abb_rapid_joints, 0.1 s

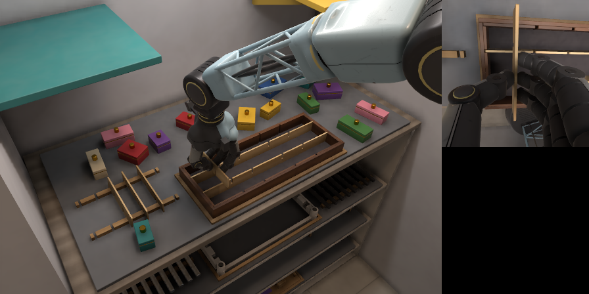R joints -35 36 -34 97 14 47 106, 765 87 115, 11 -14 -98, -31 -94 10, 0, tips 0 -12 176, 30 9 178, 0 10 178, -30 10 178. Torso joints 460. Camera 316 611 793, 46 -58 -67, -78 -63 0
MoveAbsJ [-35.3,36.0,-34.5,97.0,14.2,47.3,106.0], vmax, fine, tool0;
g_MoveTo 0.0;
Set_thumb [0.0,-12.0,175.7];
Set_index [30.3,9.0,178.2];
Set_middle [0.0,9.9,177.6];
Set_ring [-30.3,10.0,177.9];
Set_torso [459.8];

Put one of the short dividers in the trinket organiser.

MoveAbsJ [-34.5,34.4,-34.7,101.5,13.9,44.5,104.1], vmax, fine, tool0;
g_MoveTo 0.4;
Set_thumb [0.0,7.2,166.6];
Set_index [30.3,-2.0,173.9];
Set_middle [0.0,2.3,174.2];
Set_ring [-30.3,0.3,174.1];
